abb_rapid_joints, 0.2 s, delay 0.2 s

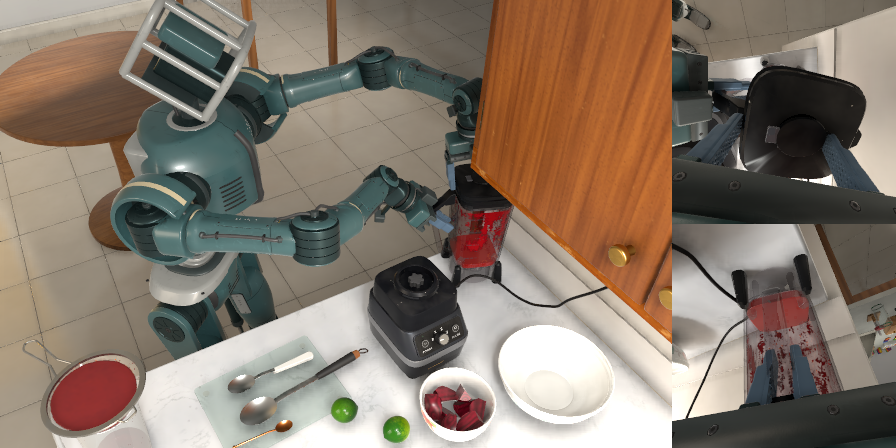R joints 95 -2 -107 84 -133 56 -98, 547 151 156, 67 31 -67, -42 91 0, 16. L joints 104 24 -89 64 92 -97 -27, 596 172 281, 13 4 -99, 91 40 14, 90. Torso joints 490. Base. Camera 663 -986 1165, -24 71 -67, 95 30 -3
T_ROB_R: MoveAbsJ [95.2,-1.9,-107.0,84.3,-133.0,56.4,-97.7], vmax, fine, tool0;
T_ROB_R: g_MoveTo 15.7;
T_ROB_L: MoveAbsJ [103.7,24.2,-88.9,63.6,91.5,-97.3,-27.0], vmax, fine, tool0;
T_ROB_L: g_MoveTo 90.3;
Set_torso [490.2];
Set_base [0.0,0.0,0.0];

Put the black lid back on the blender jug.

T_ROB_R: MoveAbsJ [95.1,-1.9,-106.9,84.1,-133.0,56.3,-97.6], vmax, fine, tool0;
T_ROB_R: g_MoveTo 0.0;
T_ROB_L: MoveAbsJ [101.8,24.8,-89.2,65.0,90.4,-95.6,-26.3], vmax, fine, tool0;
T_ROB_L: g_MoveTo 69.6;
Set_base [-0.1,-0.1,0.0];
